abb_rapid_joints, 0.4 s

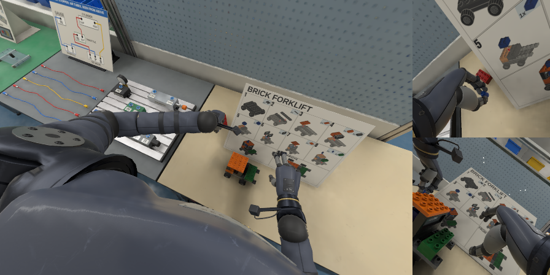R joints -34 14 -17 123 -29 -12 32, 389 -121 905, 62 17 -77, 74 20 64, 76, tips 15 1 125, 24 92 126, 6 92 125, -10 40 66, -21 39 59. L joints 31 39 -66 110 9 -74 72, 480 143 854, 0 -1 -100, -100 -8 0, 8, tips 15 -34 124, 25 -56 126, 6 -57 125, -9 -40 61, -21 -40 55. Torso joints 801. Base. Head 25 62. Camera 108 27 1493, 42 20 -88, 42 -91 0
T_ROB_R: MoveAbsJ [-33.7,14.3,-16.5,123.5,-28.5,-12.2,31.7], vmax, fine, tool0;
T_ROB_R: g_MoveTo 75.6;
T_ROB_R: Set_thumb [15.2,1.3,124.5];
T_ROB_R: Set_index [23.5,92.0,125.7];
T_ROB_R: Set_middle [6.2,91.7,125.2];
T_ROB_R: Set_ring [-10.2,39.8,65.9];
T_ROB_R: Set_little [-21.2,39.3,59.2];
T_ROB_L: MoveAbsJ [31.2,38.7,-66.1,109.8,8.6,-74.2,72.5], vmax, fine, tool0;
T_ROB_L: g_MoveTo 7.8;
T_ROB_L: Set_thumb [14.7,-34.1,124.3];
T_ROB_L: Set_index [24.6,-56.3,125.7];
T_ROB_L: Set_middle [6.5,-57.4,125.1];
T_ROB_L: Set_ring [-9.5,-40.4,60.5];
T_ROB_L: Set_little [-21.0,-39.8,54.6];
Set_torso [800.5];
Set_base [0.0,0.0,0.0];
Set_head [25.0,62.0];

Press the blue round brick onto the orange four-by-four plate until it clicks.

T_ROB_R: MoveAbsJ [-33.8,14.2,-16.4,123.2,-28.6,-12.0,31.8], vmax, fine, tool0;
T_ROB_R: Set_thumb [15.1,1.4,124.6];
T_ROB_R: Set_index [23.5,92.1,125.7];
T_ROB_R: Set_middle [6.1,91.9,125.2];
T_ROB_R: Set_ring [-10.3,40.2,65.5];
T_ROB_R: Set_little [-21.7,39.1,59.3];
T_ROB_L: MoveAbsJ [32.9,41.4,-65.3,125.2,11.3,-87.7,73.6], vmax, fine, tool0;
T_ROB_L: g_MoveTo 0.0;
T_ROB_L: Set_thumb [16.7,-45.1,121.3];
T_ROB_L: Set_index [22.6,-49.2,123.7];
T_ROB_L: Set_middle [5.5,-52.4,123.0];
T_ROB_L: Set_ring [-10.4,-41.4,57.6];
T_ROB_L: Set_little [-21.2,-41.3,51.5];
Set_torso [801.8];
Set_head [24.8,62.0];
